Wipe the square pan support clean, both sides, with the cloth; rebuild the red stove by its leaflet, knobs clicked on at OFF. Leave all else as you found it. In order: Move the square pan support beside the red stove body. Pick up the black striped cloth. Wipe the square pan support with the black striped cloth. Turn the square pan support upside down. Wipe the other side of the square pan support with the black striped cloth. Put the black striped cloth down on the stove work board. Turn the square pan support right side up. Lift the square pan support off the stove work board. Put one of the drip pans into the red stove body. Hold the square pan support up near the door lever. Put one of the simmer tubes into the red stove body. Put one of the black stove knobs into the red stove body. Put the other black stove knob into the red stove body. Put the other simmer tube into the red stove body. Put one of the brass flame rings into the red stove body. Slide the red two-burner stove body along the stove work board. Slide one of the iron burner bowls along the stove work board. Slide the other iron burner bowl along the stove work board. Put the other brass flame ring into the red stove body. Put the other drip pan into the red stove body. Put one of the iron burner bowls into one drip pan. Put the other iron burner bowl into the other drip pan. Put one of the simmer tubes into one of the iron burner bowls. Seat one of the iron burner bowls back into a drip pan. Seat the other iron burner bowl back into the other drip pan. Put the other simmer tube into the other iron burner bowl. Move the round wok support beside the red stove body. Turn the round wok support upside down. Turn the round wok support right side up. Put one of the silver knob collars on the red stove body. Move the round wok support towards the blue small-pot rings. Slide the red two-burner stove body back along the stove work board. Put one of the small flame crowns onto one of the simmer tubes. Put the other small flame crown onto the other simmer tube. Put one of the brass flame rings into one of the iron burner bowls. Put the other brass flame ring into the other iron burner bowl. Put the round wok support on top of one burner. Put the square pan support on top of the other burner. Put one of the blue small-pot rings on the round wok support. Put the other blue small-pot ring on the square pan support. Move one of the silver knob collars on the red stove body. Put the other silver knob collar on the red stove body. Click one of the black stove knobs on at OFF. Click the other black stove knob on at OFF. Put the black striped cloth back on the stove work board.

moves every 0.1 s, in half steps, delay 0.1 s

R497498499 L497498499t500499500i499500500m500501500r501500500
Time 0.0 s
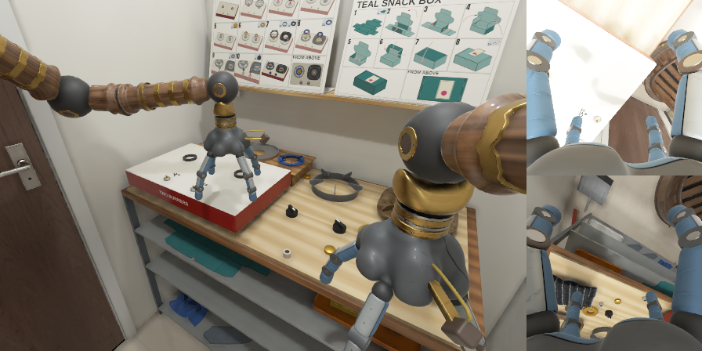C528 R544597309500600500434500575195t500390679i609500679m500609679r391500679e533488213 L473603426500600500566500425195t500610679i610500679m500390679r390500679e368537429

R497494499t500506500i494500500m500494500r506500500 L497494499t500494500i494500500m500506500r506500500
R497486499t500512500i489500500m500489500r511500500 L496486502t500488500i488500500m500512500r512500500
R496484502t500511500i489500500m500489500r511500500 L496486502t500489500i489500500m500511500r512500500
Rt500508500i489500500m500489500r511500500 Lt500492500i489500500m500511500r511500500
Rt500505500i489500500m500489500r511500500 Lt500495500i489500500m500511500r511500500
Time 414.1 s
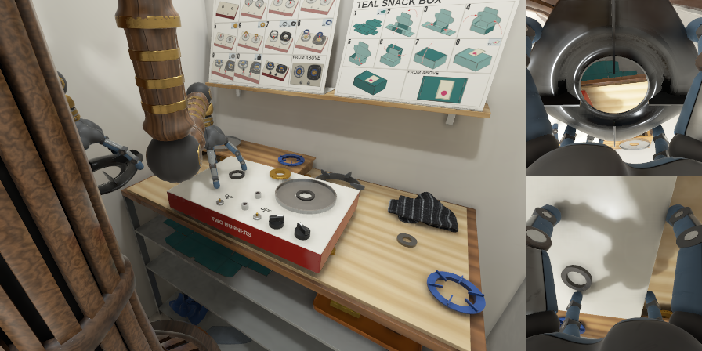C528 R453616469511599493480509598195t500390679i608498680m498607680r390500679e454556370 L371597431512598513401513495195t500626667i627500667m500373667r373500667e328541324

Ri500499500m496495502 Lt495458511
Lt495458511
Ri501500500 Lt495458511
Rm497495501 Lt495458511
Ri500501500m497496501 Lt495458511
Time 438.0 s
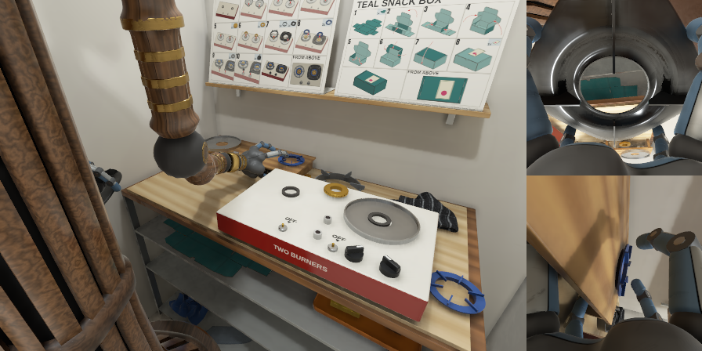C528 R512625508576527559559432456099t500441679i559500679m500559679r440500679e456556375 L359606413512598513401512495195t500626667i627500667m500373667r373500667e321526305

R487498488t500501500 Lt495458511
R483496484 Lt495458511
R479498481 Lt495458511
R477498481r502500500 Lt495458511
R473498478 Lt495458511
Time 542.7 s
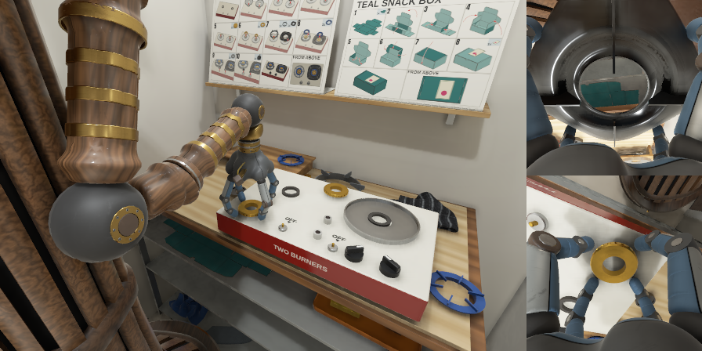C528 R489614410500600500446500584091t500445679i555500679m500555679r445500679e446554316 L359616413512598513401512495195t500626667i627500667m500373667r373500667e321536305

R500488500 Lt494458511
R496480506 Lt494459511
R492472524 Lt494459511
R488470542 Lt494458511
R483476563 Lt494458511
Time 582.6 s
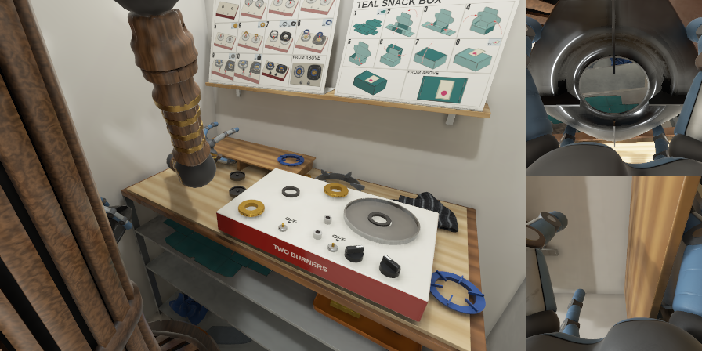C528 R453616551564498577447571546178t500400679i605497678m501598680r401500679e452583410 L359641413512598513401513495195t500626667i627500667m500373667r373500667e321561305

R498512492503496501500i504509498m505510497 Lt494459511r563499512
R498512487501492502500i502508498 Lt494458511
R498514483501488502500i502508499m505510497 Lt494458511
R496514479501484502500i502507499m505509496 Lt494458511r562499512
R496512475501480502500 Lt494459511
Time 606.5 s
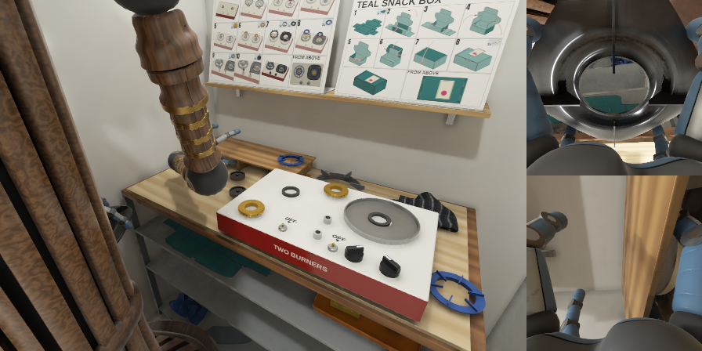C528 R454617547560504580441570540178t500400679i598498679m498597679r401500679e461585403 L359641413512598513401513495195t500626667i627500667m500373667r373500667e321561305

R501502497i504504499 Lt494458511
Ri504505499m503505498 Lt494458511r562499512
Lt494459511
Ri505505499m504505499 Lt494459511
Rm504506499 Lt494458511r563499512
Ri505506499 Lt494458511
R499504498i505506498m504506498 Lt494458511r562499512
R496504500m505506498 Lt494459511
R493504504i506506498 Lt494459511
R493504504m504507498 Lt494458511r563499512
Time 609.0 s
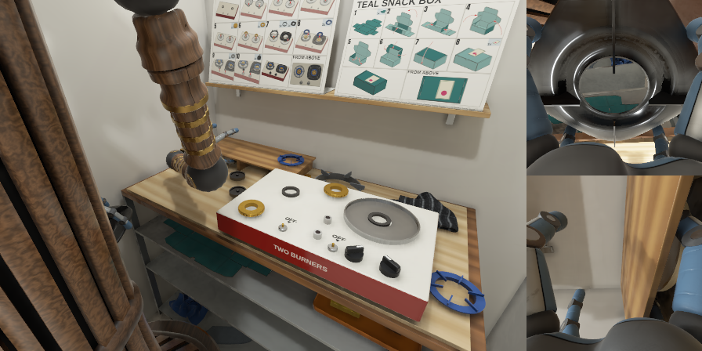C528 R452617548560504580442572539180t500400679i599499679m500600678r401500679e461584406 L359641413512598513401513495195t500626667i627500667m500373667r373500667e321561305

R496496493507500501500 Lt494459511
R495494489509500500500i505508499 Lt494459511
R495492487510500497500i505506499m500501500 Lt494458511
R496492488508500498500 Lt494458511
Lt494459511
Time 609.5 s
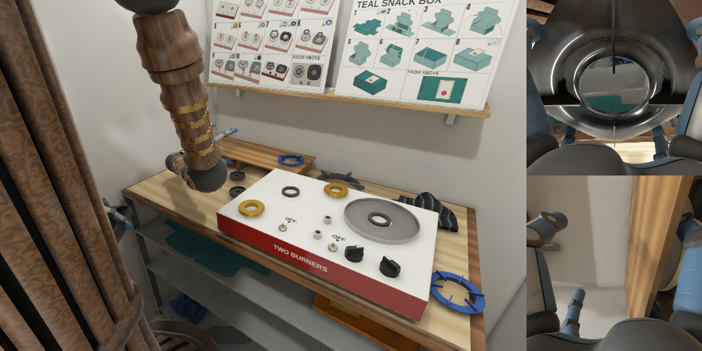C528 R451615547560499580444571542179t500400679i602505678m500599679r401500679e461584406 L359641413512598513401513495195t500626667i627500667m500373667r373500667e321561305

Rm500501500 Lt494459511
Ri501501500 Lt494458511
Ri501500500 Lt494458511
Ri500499500 Lt494459511
Ri500499500 Lt494459511
Ri499498500 Lt494458511
R504498498i498496500 Lt494458511
R508498498502500499500i498496500 Lt494458511
R513500498504498498500i499497500 Lt494459511
R517502498505498497500 Lt494459511
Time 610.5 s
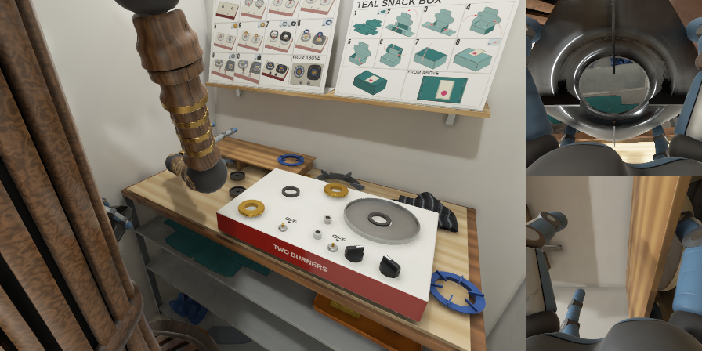C528 R451615546560498580444571544180t500400679i600501679m500600679r401500679e461584405 L359641413512598513401513495195t500626667i627500667m500373667r373500667e321561305

R520500499504498495500 Lt494458511
R515500499504498495500 Lt494458511
R511500499 Lt494459511
R506500499 Lt494459511
R502502499499500503500 Lt494458511m500566512
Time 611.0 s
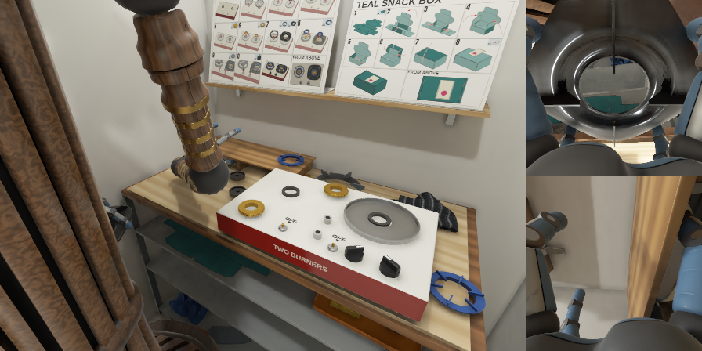C528 R455615547558493581445571545180t500400679i600500679m500600679r401500679e462585404 L359641413512598513401513495195t500626667i627500667m500373667r373500667e321561305

R502506499497500504500 Lt494458511
R502506499496500502500 Lt494458511
R503508501496500502500 Lt494459511
R503510501496500502500 Lt494459511
R503510501496500502500m503502499 Lt494458511
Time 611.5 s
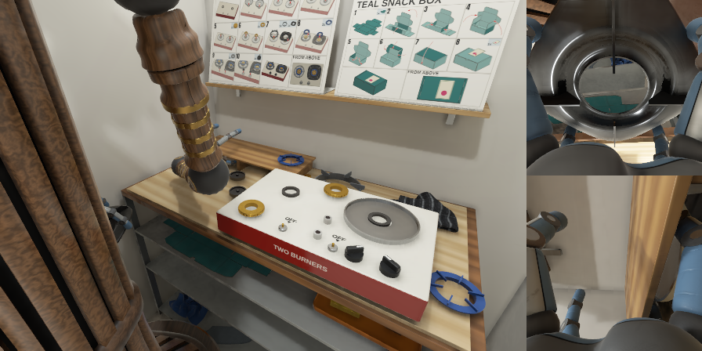C528 R455617547558496581444570544178t500400679i598498679m498598680r401500679e462585404 L358641413512598513401513495195t500626667i627500667m500373667r373500667e321561305

Ri504504499m504504498 Lt494458511
Rm505505498 Lt494458511
Ri505506499m506507498 Lt494459511
Ri506506499m507508498 Lt494459511
Ri507507499 Lt494458511
Ri507507498m508509498 Lt494458511
Ri507508498m508509498 Lt494458511
R500510496498500501500m508509498 Lt494459511
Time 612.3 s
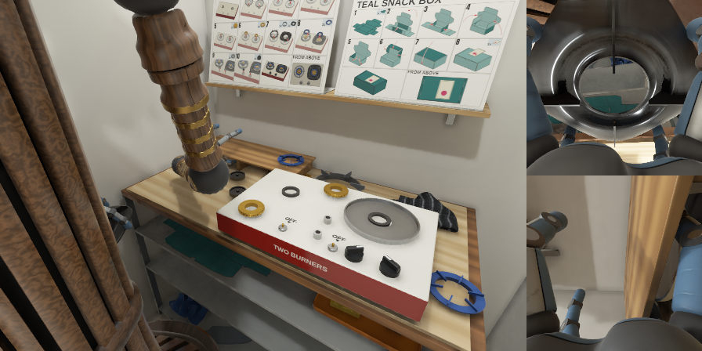C528 R456617548558497581444571543177t500400679i598497680m497597679r401500679e462585404 L358641413512598513401513495195t500626667i627500667m500373667r373500667e321561305

Rm508509497 Lt494459511
Ri507508497m509509497 Lt494458511
Ri508508497 Lt494458511
Ri508509497m509510497 Lt494458511
Ri509509497m510510496 Lt494459511
Lt494459511
R500514496i509509497m510510496 Lt494458511
R500516496i509509497 Lt494458511
R500520496 Lt494458511
Ri509510497m510511496 Lt494459511
R500522496i510510497 Lt494459511
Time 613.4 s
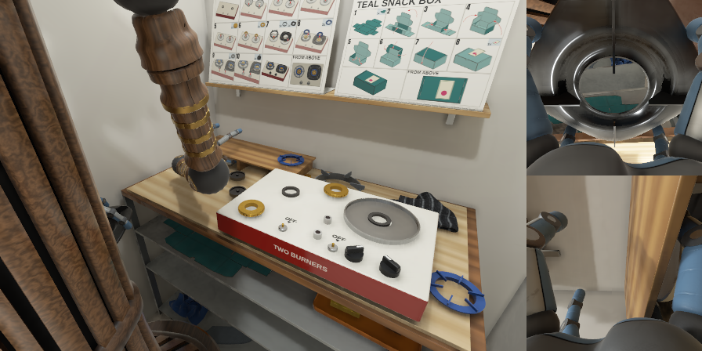C528 R456617548558497581444570543179t500400679i598499679m499598679r401500679e462584404 L358641413512598513401513495195t500626667i627500667m500373667r373500667e321561305

Rm511512496 Lt494458511
Ri511511496 Lt494458511
Rm512513496 Lt494458511
Ri511512496 Lt494459511
R498522496i512512496 Lt494459511
Rm513513496 Lt494458511
R496522497i512513496 Lt494458511
R496522500i512513496m513514495 Lt494458511
R492522502 Lt494459511
R490522503i511514496m513515494 Lt494459511
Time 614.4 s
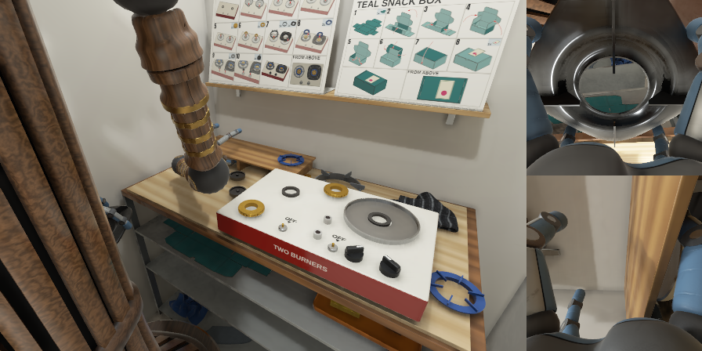C528 R456616548558497581444571543178t500400679i600498679m500597680r401500679e462584405 L359641413512598513401513495195t500626667i627500667m500373667r373500667e321561305

R488524504m512516494 Lt494458511
R488524504m511518494 Lt494458511
R490524503i509515496m509520493 Lt494458511
R490524503m509522492 Lt494458511
Rm508523492 Lt494458511
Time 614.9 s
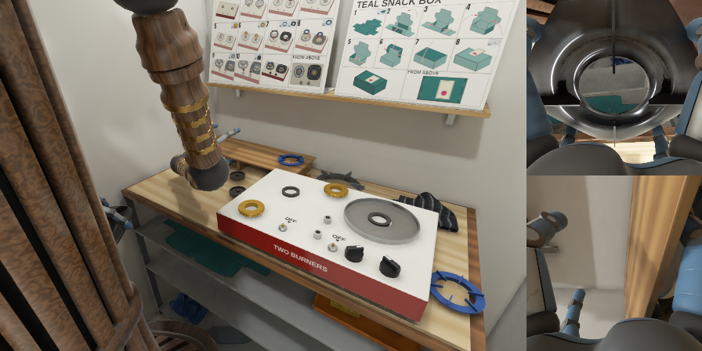C528 R454616549558497581444572542174t500400679i602498679m502594681r401500679e462584407 L359641413512598513401513495195t500626667i627500667m500373667r373500667e321561305

Ri508516496m508524491 Lt494459511
R496524500m507525491 Lt494459511
Ri507516496m507526490 Lt494458511
Rm507527490 Lt494458511
Ri507517497m507527490 Lt494458511
Ri507517497m507527490 Lt494458511
Ri506517497 Lt494458511
Rm508527489 Lt494458511
Rm508527489 Lt494458511
Rm508528489 Lt494459511
R496522500i506516497 Lt494459511
R496520500m508528489 Lt494458511
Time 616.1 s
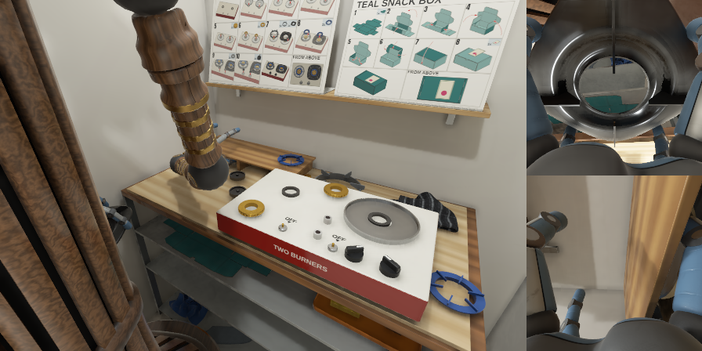C528 R454616549559497581445572542178t500400679i601500678m500598679r401500679e461583408 L359641413512598513401513495195t500626667i627500667m500373667r373500667e321561305

R495518498 Lt494458511
R496514497504498503500m508527489 Lt494458511
R496512497i505513498 Lt494458511
R498510496 Lt494458511
R498510496i505510498 Lt494458511
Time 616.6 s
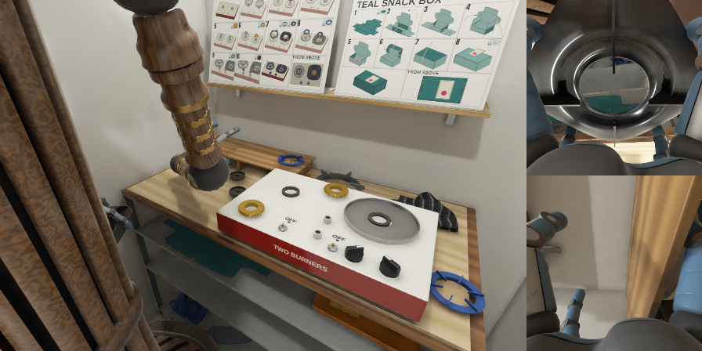C528 R454615549559496581445572543183t500400679i600506678m502602678r401500679e462584407 L359641413512598513401513495195t500626667i627500667m500373667r373500667e321561305

R498508496i505509498m505522491 Lt494459511
R497508495501498502500i505504498m504519491 Lt494459511
Ri504502498m503517492 Lt494458511
Ri504500498m502515493 Lt494458511
Ri504499499m501514495 Lt494458511
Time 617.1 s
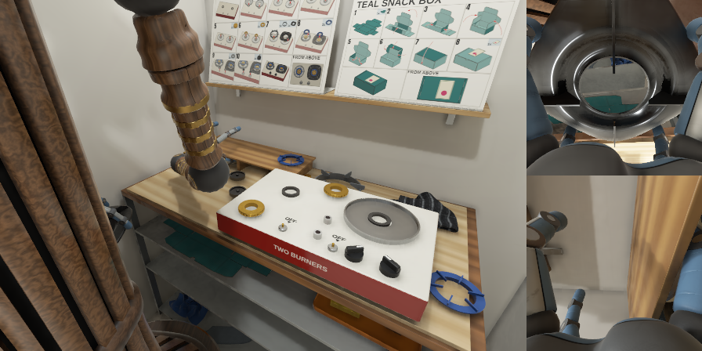C528 R455614549559495581445571544188t500400679i600510678m504607676r401500679e462584406 L359641413512598513401513495195t500626667i627500667m500373667r373500667e321561305

Ri505498499m501513496 Lt494458511
Ri505497499m500511496 Lt494458511
R496508497i504497499m500510496 Lt494458511
R496506497i503499499m500510497 Lt494458511
Ri503499499m500509497 Lt494459511
Ri502498499m500508497 Lt494459511
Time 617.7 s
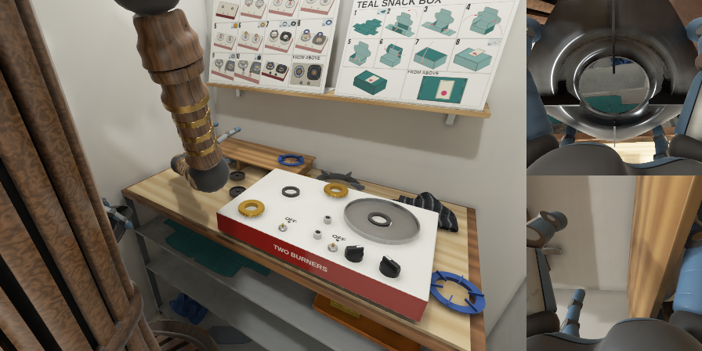C528 R455615549558496581444571544186t500400679i602505678m502605677r401500679e462584406 L359641413512598513401513495195t500626667i627500667m500373667r373500667e321561305

Ri501497499m500506497 Lt494458511
Ri501497499m500505498 Lt494458511
R498502496500500500500i500497500m501504499 Lt494458511
R496500493i498498501m501503499 Lt494458511
R495500494502500499500m501501500 Lt494458511
R495498494i498500501m501500500 Lt494458511
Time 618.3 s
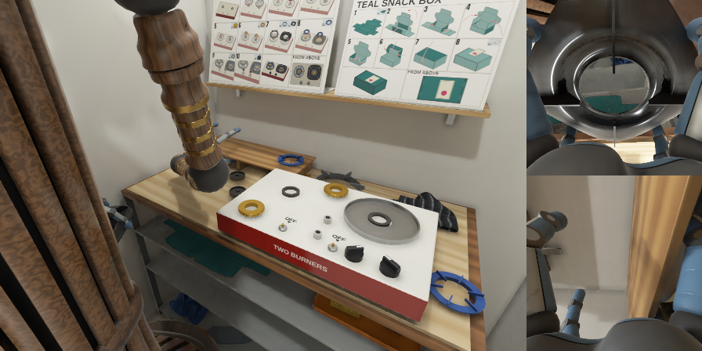C528 R454615548559496581444570544187t500400679i602500678m500606677r401500679e462584405 L359641413512598513401513495195t500626667i627500667m500373667r373500667e321561305

R496496493m501499500 Lt494459511
Rm501498500 Lt494459511
Rm500496501 Lt494458511
Rm499495501 Lt494458511
Rm499496501 Lt494458511
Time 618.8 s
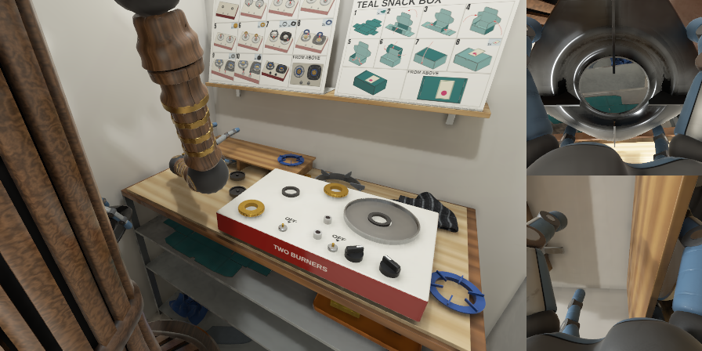C528 R454615547559495581444570544184t500400679i600500679m501604677r401500679e461584405 L359641413512598513401513495195t500626667i627500667m500373667r373500667e321561305

Lt494458511
Rm500499501 Lt494458511
R498498492500498500500 Lt494458511
R494498485500496500500 Lt494459511
R491498478498496501500 Lt494459511
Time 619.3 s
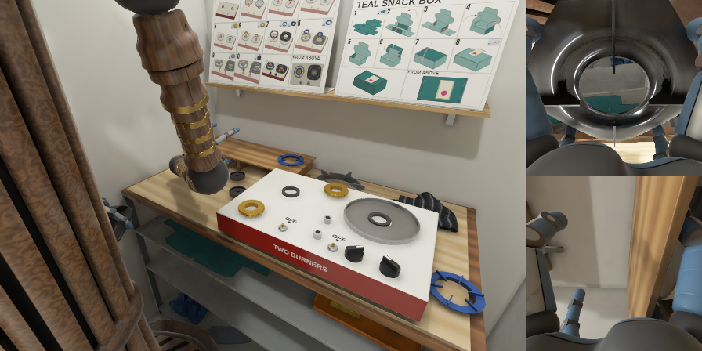C528 R453615547558495582444570544181t500400679i600500679m500600679r401500679e461585404 L359641413512598513401513495195t500626667i627500667m500373667r373500667e321561305

R489500470498494501500 Lt494458511
R488500463498492501500 Lt494458511
R490502458498490501500t500495500i505500500m500505500r494500500 Lt494458511
R491502455500488500500t500490500i510500500m500510500r489500500 Lt494458511
R492504454502486499500i508500500 Lt494458511
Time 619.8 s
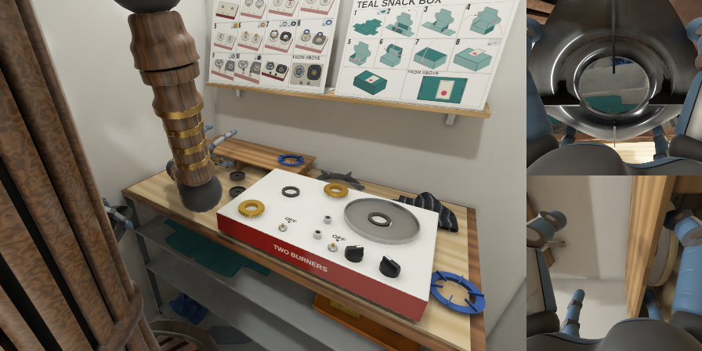C528 R450615538552498586440571538187t500397679i603500679m500603679r397500679e459589390 L359641413512598513401513495195t500626667i627500667m500373667r373500667e321561305

R494508454502484499500 Lt494458511
R498510456503484501500 Lt494459511
R498510461504486500500 Lt494459511
R500508469504490498500 Lt494458511
R500506478501494497500 Lt494458511
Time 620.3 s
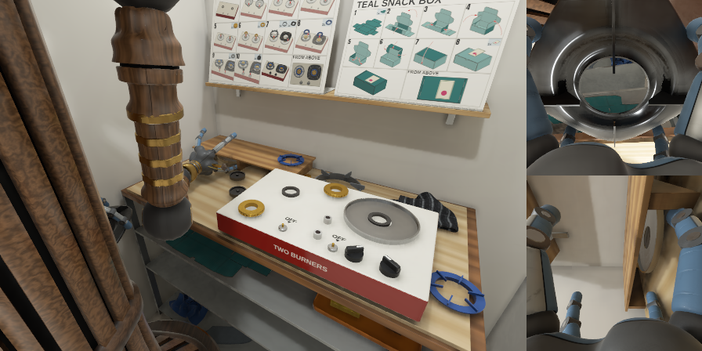C528 R448618527539497592435570530195t500390679i607501680m500610679r390500679e445591367 L358641413512598513401513495195t500626667i627500667m500373667r373500667e321561305

R502504486500496500500i504499499 Lt494458511
Ri505498498 Lt494458511
Ri507498497 Lt494458511
R504500498499502498500i508498497 Lt494459511
Ri509497497 Lt494459511
R504498498t500506500i500498498m501496499r506500499 Lt494458511
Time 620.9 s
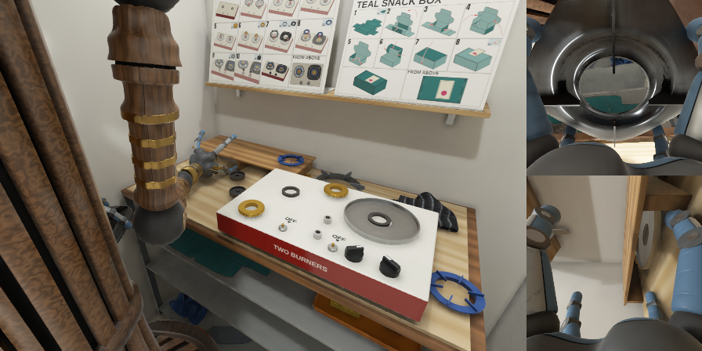C528 R447618525536496593435570528195t500390679i605501680m499609679r390500679e442591362 L358641413512598513401513495195t500626667i627500667m500373667r373500667e321561305

R501498497t500511500i493498498m501490499r511500499 Lt494458511
R499494498t500512500i491499499m500489500r511500500 Lt494458511
R496490500t500509500i489500500m500489500r511500500e492500502 Lt494458511
R493488504498502501500t500506500i488500500m500488500r512500500 Lt494458511
R495490507495504503500t500505500i489500500m500489500r511500500 Lt494459511
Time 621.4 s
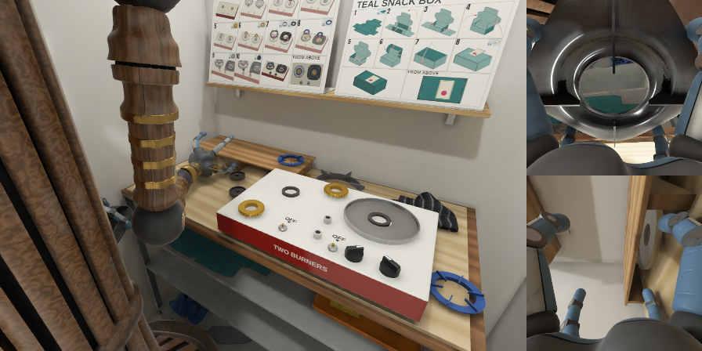C528 R447617525537496593435570529171t500405679i594500679m500595679r405500679e442591362 L359641413512598513401512495195t500626667i627500667m500373667r373500667e321561305

R498492510493506504500t500506500i496500500m500496500r504500500 Lt494459511
R505496513490508507500t500507500i497500500m500496500r504500500 Lt494458511
R508498516487510509500t500501500i495500500m500495500r505500500 Lt494458511
R511500517485512510500t500512501i473500499m500473499r527500499 Lt494458511
R511504517485512510500t500501500i499500500m500499500r501500500 Lt494458511r562500512
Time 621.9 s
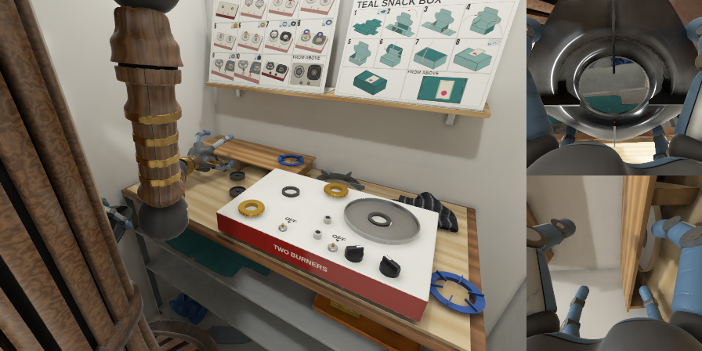C528 R448616529544507590433569527152t500412679i583500679m500584679r416500679e443591367 L359641413512598513401513495195t500626667i627500667m500373667r373500667e321561305

R512504519485512510500t500501500 Lt494458511
R511504517484512508500t500497499i513500500 Lt494458511m501566512
R510502515484510508500 Lt494458511
R506502512488508508500 Lt494458511
R504500507492506506500 Lt494458511
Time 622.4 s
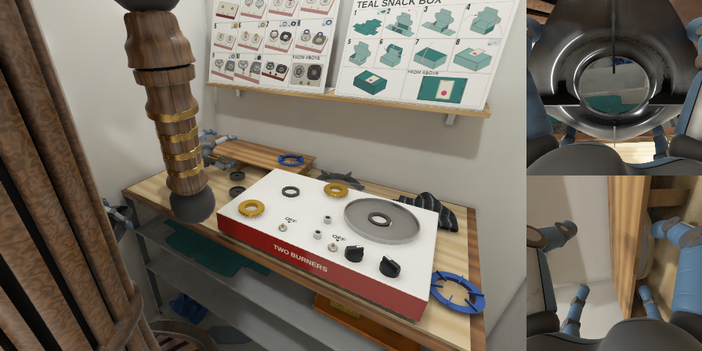C528 R451618534552523582430567525149t500415679i584500679m500584679r416500679e456591380 L359641413512598513401513495195t500626667i627500667m500373667r373500667e321561305

R501498502m500501500 Lt494458511r562499512
Lt494458511
R503498501 Lt494459511
R507498505 Lt494459511
R510498511 Lt494458511
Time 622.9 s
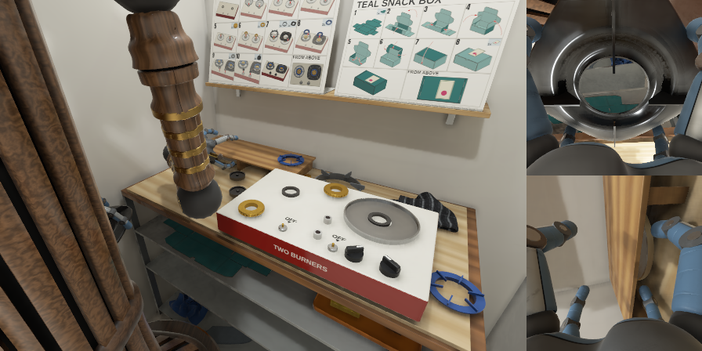C528 R451618535553526581429566525150t500415679i584500679m500584679r416500679e459590385 L358641413512598513401513495195t500626667i627500667m500373667r373500667e321561305

R513498516e522494525 Lt494458511
R514498518 Lt494458511
R515498521 Lt494459511
R512500519 Lt494459511
R514498520 Lt494458511
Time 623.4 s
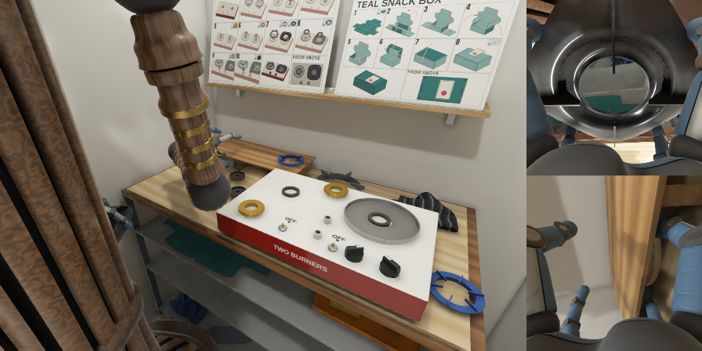C528 R455618540553526581430566525150t500415679i584500679m500584679r416500679e464588390 L359641413512598513401512495195t500626667i627500667m500373667r373500667e321561305

R513498516 Lt494458511
R512498514 Lt494458511
R506500508 Lt494459511
Lt494459511
Lt494458511
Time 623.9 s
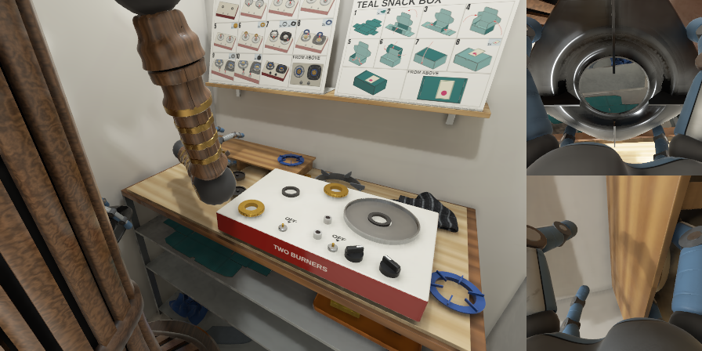C528 R457619544553526581430566525150t500415679i584500679m500584679r416500679e467587395 L359641413512598513401513495195t500626667i627500667m500373667r373500667e321561305

Lt494458511
Lt494458511
R502498499498500501500 Lt494459511
Lt494459511
R501500502495500503500 Lt494458511
R501500502492500506500 Lt494458511
R502500504490500507500 Lt494458511
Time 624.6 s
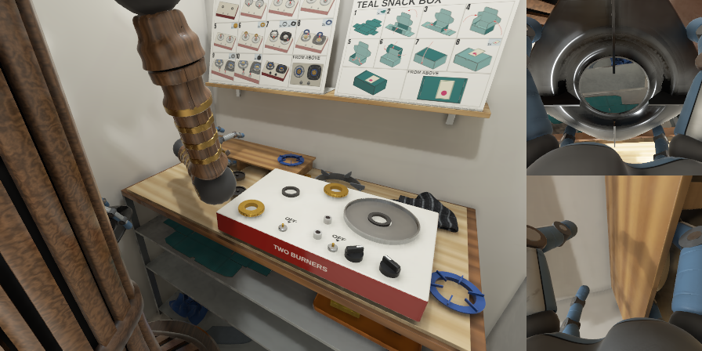C528 R457619544553528580429566523150t500415679i584500679m500585679r416500679e467587396 L359641413512598513401513495195t500626667i627500667m500373667r373500667e321561305

R502502504490498507500 Lt494459511
R502502504490498507500 Lt494459511
R504502503492500506500 Lt494458511
R501502502495500503500 Lt494458511
R502502499496500500500 Lt494458511
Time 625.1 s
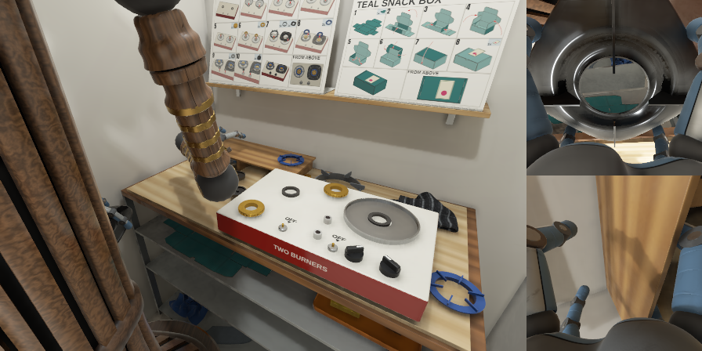C528 R458620546550538578424563518150t500415679i584500679m500584679r416500679e469586398 L359641413512598513401513495195t500626667i627500667m500373667r373500667e321561305

R502502499 Lt494459511
R502504499497500499500 Lt494459511
R502504499 Lt494458511
R502504499m503503500 Lt494458511
Rm504504500 Lt494458511
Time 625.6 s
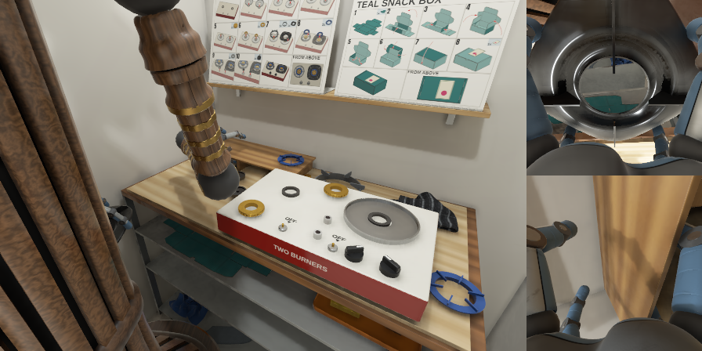C528 R458621546549541577424563516147t500415679i584500679m497582679r416500679e469586399 L359641413512598513401513495195t500626667i627500667m500373667r373500667e321561305

R502504499498500496500m505505499 Lt494459511
Rm505506499 Lt494459511
R501506497m506507499 Lt494458511
R503506496500502496500 Lt494458511
R503506496m507509500 Lt494458511
Lt494459511
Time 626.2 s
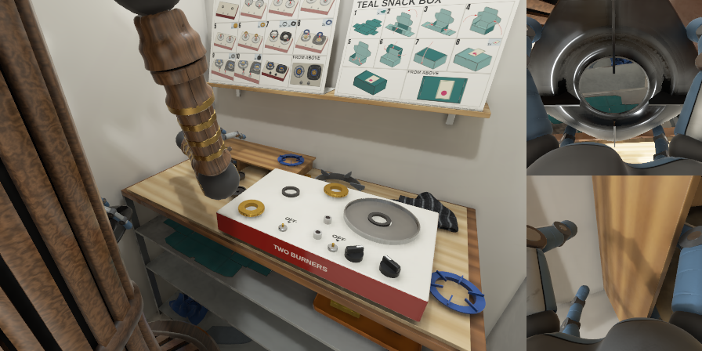C528 R458621546550541577424563516146t500415679i584500679m497581679r416500679e469586399 L359641413512598513401513495195t500626667i627500667m500373667r373500667e321561305

R502508499497500495500m509510499 Lt494459511
Rm509511499 Lt494458511
Rm510512499 Lt494458511
Lt494458511
Rm511513499 Lt494459511
Rm512514499 Lt494459511
Rm512514498 Lt494458511
Rm512515498 Lt494458511
Rm513515498 Lt494458511
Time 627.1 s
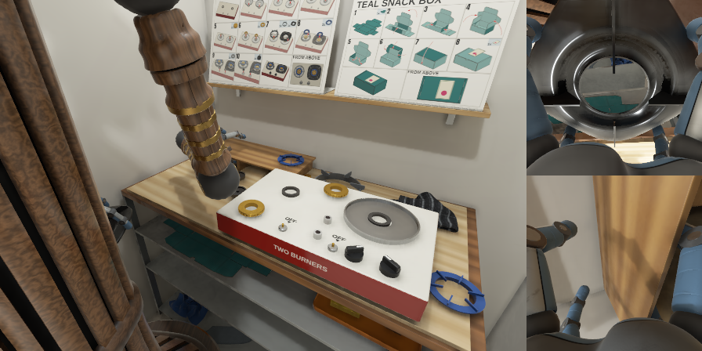C528 R458621546549541577424563515147t500415679i584500679m498582679r416500679e469586399 L359641413512598513401513495195t500626667i627500667m500373667r373500667e321561305

Rm513516498 Lt494459511
Rm513516497 Lt494459511
Rm513517497 Lt494458511
Rm513517497 Lt494458511
Rm514518497 Lt494458511
Lt494459511
Rm514518496 Lt494459511
R501514497m514519496 Lt494458511
Lt494458511
R501516497 Lt494458511
R500516496495500491500m514520496 Lt494459511
Rm515521496 Lt494459511
R498516496 Lt494458511
R496516497496500493500 Lt494458511
